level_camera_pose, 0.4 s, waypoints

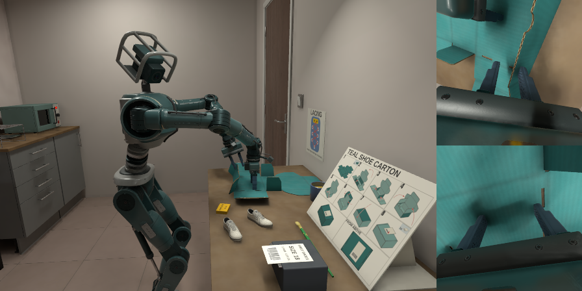R 163 492 1289, 0 100 0, -3 0 -100, 84. L 98 429 1408, 34 94 -1, -94 34 2, 34. Base. Camera 507, -1 22 98, 100 3 0
R541623572500600500497500400084 L525607602534594499406534502034 B500500500

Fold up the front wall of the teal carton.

R540627572500600499498499400084 L513600604521598498402521502000
